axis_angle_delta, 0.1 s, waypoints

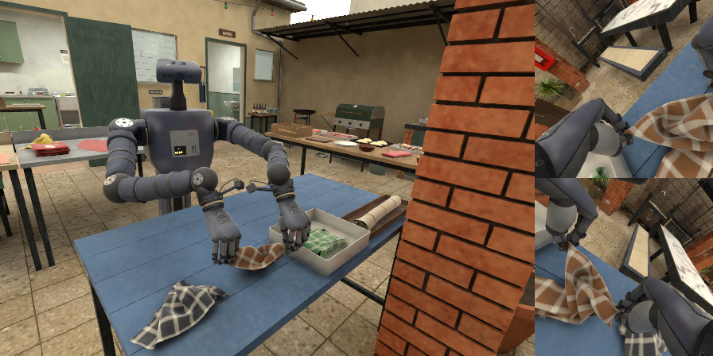R 719 -89 86, 3 -1 -100, 100 6 3, 0, tips 15 38 125, 22 51 126, 4 47 125, -13 47 121, -28 49 110. L 763 83 86, 3 0 -100, -99 11 -3, 0, tips 15 -37 125, 22 -50 126, 6 -49 125, -13 -47 122, -28 -49 109. Base. Camera 1278 -371 529, -77 55 -32, 56 82 4

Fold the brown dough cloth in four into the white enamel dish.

right position: 0.0 0.0 0.9; rotation: 0.52 0.30 0.80 1.0; thumb: 0.5 4.1 -2.3; index: -0.4 -2.4 -1.2; middle: 0.1 -1.2 -0.7; ring: 0.0 0.0 0.0; little: 0.0 0.0 0.0
left position: 0.0 0.0 1.0; rotation: 0.18 0.76 0.62 0.1; thumb: 0.6 -4.2 -2.3; index: -0.3 2.4 -1.2; middle: -0.2 1.1 -0.6; ring: 0.0 0.0 0.0; little: 0.0 0.0 0.0
base: 0.0 0.0 0.0
